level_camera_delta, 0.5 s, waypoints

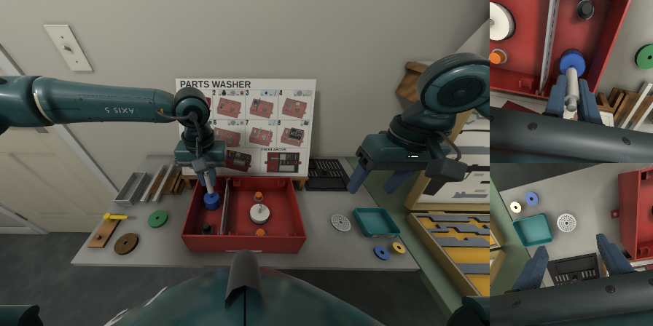R 271 275 227, 1 100 1, -100 1 1, 67. L -100 340 303, 0 100 0, -100 0 2, 16. Base. Head 0 42. Camera 478, 0 67 74, 100 0 0

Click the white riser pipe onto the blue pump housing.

R500500500 L498507500500500500484 B500500500
